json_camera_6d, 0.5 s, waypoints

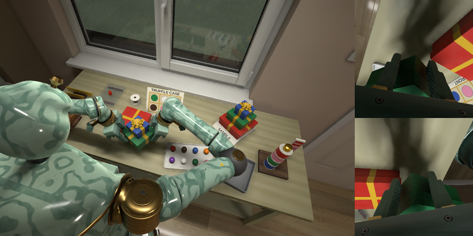R -109 78 855, -44 57 70, 4 79 -61, 42. L -238 79 847, 33 57 75, -4 -79 61, 41. Base. Camera 853, 6 -61 -79
{"right": {"position": [-0.109, 0.078, 0.855], "rotation": [0.899, 0.242, 0.366, 0.038, 0.788, -0.614], "gripper": 0.042}, "left": {"position": [-0.238, 0.079, 0.847], "rotation": [-0.943, 0.232, 0.239, -0.039, -0.791, 0.611], "gripper": 0.041}, "base": [0.000, 0.000, 0.000]}

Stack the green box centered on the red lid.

{"right": {"position": [-0.157, -0.022, 0.937], "rotation": [0.857, 0.067, 0.511, 0.282, 0.769, -0.573], "gripper": 0.039}, "left": {"position": [-0.277, 0.005, 0.910], "rotation": [-0.901, 0.417, 0.115, -0.281, -0.767, 0.577], "gripper": 0.039}, "base": [0.000, 0.000, 0.000]}
